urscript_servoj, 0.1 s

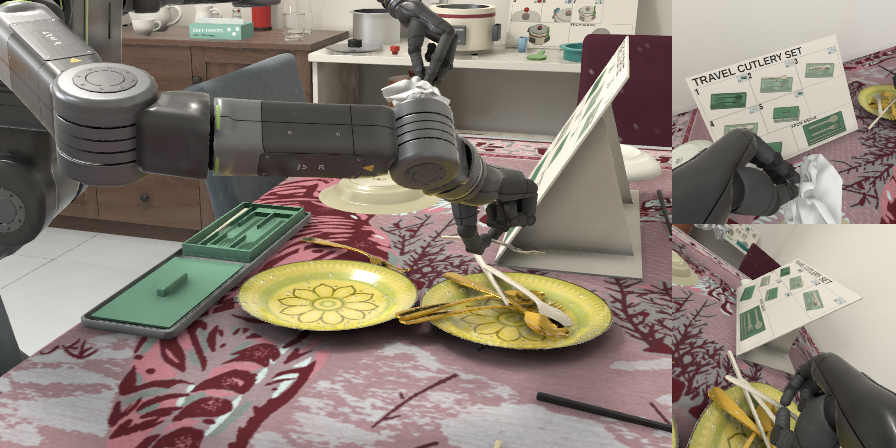R joints 71 54 -67 66 120 -46 -57, 631 -313 837, 20 23 -95, 64 70 31, 0, tips 18 37 105, 19 54 108, 7 45 65, -10 42 57, -22 42 52. L joints 92 50 -81 91 93 -53 31, 580 153 953, -13 -41 -90, -95 30 0, 0, tips 17 -41 125, 26 -51 126, 8 -48 126, -10 -43 56, -22 -42 51. Torso joints 227. Base. Camera 479 -1302 1197, -3 95 -32, 100 3 -1
servoj([1.2319, 0.9340, -1.1763, 1.1552, 2.0879, -0.8088, -0.9999]) # right
rq_move(255) # right
set_thumb([0.018, 0.037, 0.105]) # right
set_index([0.019, 0.054, 0.108]) # right
set_middle([0.007, 0.045, 0.065]) # right
set_ring([-0.010, 0.042, 0.057]) # right
set_little([-0.022, 0.042, 0.052]) # right
servoj([1.6120, 0.8651, -1.4116, 1.5876, 1.6236, -0.9235, 0.5341]) # left
rq_move(255) # left
set_thumb([0.017, -0.041, 0.125]) # left
set_index([0.026, -0.051, 0.126]) # left
set_middle([0.008, -0.048, 0.126]) # left
set_ring([-0.010, -0.043, 0.056]) # left
set_little([-0.022, -0.042, 0.051]) # left
set_torso([0.227])
set_base([0.000, 0.000, 0.0000])

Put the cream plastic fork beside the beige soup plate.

servoj([1.2729, 1.0350, -1.3032, 1.4750, 1.8815, -0.5764, -0.6237]) # right
rq_move(254) # right
set_thumb([0.018, 0.038, 0.104]) # right
set_index([0.020, 0.049, 0.105]) # right
set_little([-0.021, 0.042, 0.052]) # right
servoj([1.6144, 0.8660, -1.4105, 1.5887, 1.6239, -0.9253, 0.5349]) # left
set_thumb([0.017, -0.061, 0.118]) # left
set_index([0.021, -0.040, 0.122]) # left
set_middle([0.005, -0.039, 0.121]) # left
set_little([-0.022, -0.042, 0.052]) # left
set_base([0.000, 0.000, 0.0002])
